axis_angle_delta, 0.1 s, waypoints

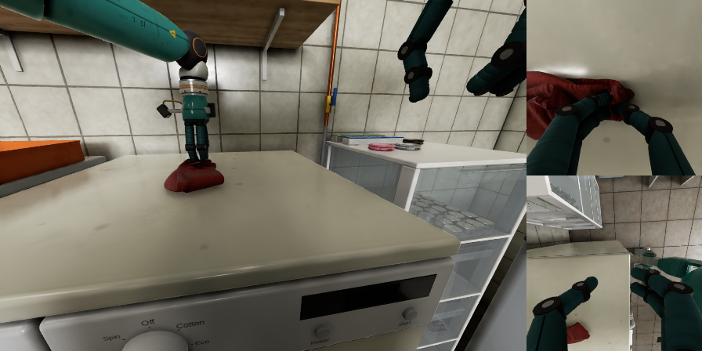R 351 -238 154, 0 0 -100, -100 1 0, 45, tips 0 -32 146, 12 31 147, -12 30 146. L 637 59 20, -2 -1 -100, 100 -10 -2, 4, tips 0 11 147, 12 -10 146, -12 -10 147. Base. Head -10 18. Camera 189 -16 118, 94 -16 -31, -17 -99 0

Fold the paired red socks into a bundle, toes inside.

right position: 0.1 0.0 0.0; rotation: -0.65 -0.72 0.23 0.3; gripper: 4.6; thumb: 0.0 0.0 0.0; index: 0.0 -0.1 0.0; middle: 0.0 0.0 0.0
left position: -0.1 0.0 0.0; rotation: -0.50 0.13 0.86 0.1; gripper: 0.0; thumb: 0.0 -0.1 -0.1; index: 0.0 0.3 0.0; middle: 0.0 0.4 -0.1
base: 0.0 0.0 0.0
head: 0.3 -0.6
